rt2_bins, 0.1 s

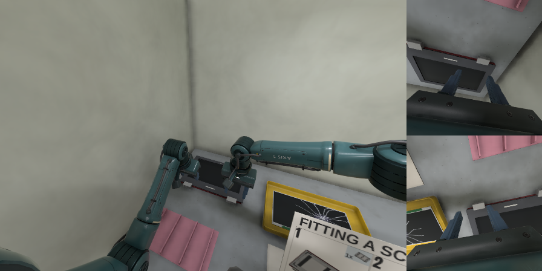R 488 -38 100, 0 0 -100, 20 98 0, 56. L 536 153 102, 36 -8 -93, 20 98 -1, 56. Base. Camera 117 16 589, 82 15 -55, 18 -98 0

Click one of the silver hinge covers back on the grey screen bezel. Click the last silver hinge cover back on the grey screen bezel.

0 128 128 128 128 128 128 124 128 128 128 128 127 128 124 128 128 128
